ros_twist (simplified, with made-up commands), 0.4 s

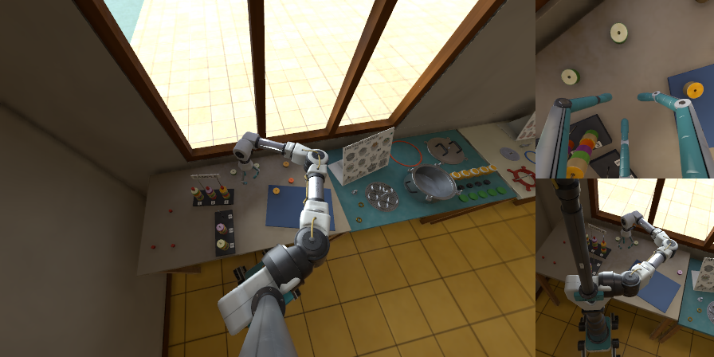R 557 -242 97, -1 0 -100, -100 -9 1, 56, tips 0 -34 200, 30 17 199, -30 17 199. Base. Camera 35 -45 1094, 40 -26 -88, -55 -83 0

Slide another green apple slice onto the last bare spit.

twist: {linear: {x: 0.145, y: -0.178, z: -0.051}, angular: {x: 0.00, y: 0.00, z: 0.00}}
gripper: {position: 0.056}
thumb: {thumb_x: 0.000, thumb_y: 0.000, thumb_z: 0.000}
index: {index_x: 0.000, index_y: 0.000, index_z: 0.000}
middle: {middle_x: 0.000, middle_y: 0.000, middle_z: 0.000}
cmd_vel: {linear: {x: 0.000, y: 0.000}, angular: {z: 0.000}}
